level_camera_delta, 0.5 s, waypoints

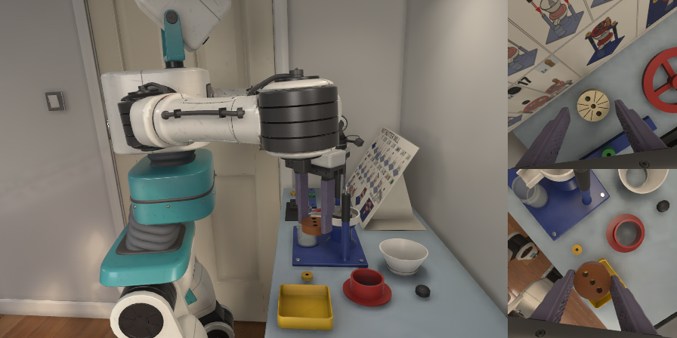R 115 317 673, 0 100 0, 60 0 -80, 57. L 299 444 1225, 0 100 0, -57 0 -82, 74. Base. Camera 495, -2 27 96, 100 6 0

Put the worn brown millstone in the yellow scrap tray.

R465605434499498500490 L500500500
